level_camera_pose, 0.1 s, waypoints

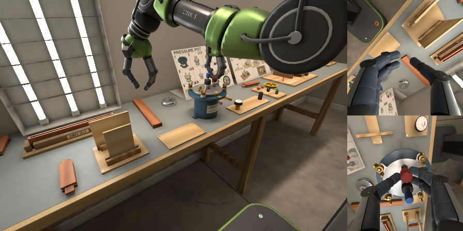R 182 238 775, 5 100 -8, 55 -10 -83, 16, tips 0 -17 145, 12 16 147, -12 17 146. L -112 185 534, 0 100 0, -97 0 25, 19, tips 0 18 145, 12 -18 147, -12 -17 147. Base. Camera 428, -2 50 87, 100 4 0
R546559444505600492555490417016t500500500i500500500m500500500 L472546383500600500403500525019t500500500i500500500m500500500 B500500500

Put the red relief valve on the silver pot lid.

R546563444505600492555490417002t500512495i500489496m500492497 L472546383500600500404500526018
